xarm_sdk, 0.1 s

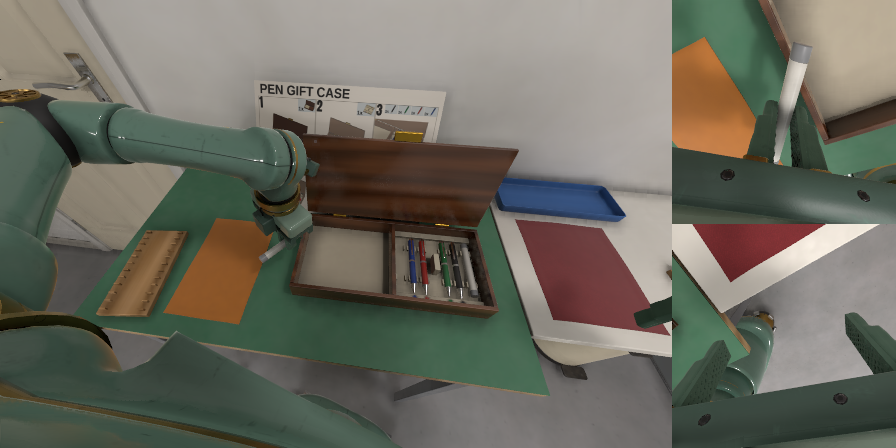R 429 -387 153, 0 0 -100, 0 -100 0, 110. L 383 231 91, 3 8 -100, -39 -91 -9, 14. Base. Head 23 52. Camera 160 29 507, 57 24 -79, 39 -92 0
right.set_servo_cartesian([428.8, -386.8, 153.5, 179.8, 0.0, 0.0])
right.set_gripper_position(850)
left.set_servo_cartesian([382.9, 231.1, 91.2, -174.9, 0.2, -23.3])
left.set_gripper_position(109)
base.move(0.0, 0.0, 0.0)
head.move(22.9, 52.0)

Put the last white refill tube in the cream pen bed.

right.set_servo_cartesian([428.6, -386.9, 153.5, 179.9, 0.0, 0.0])
left.set_servo_cartesian([404.5, 168.2, 93.8, -174.6, -0.1, -12.3])
left.set_gripper_position(70)
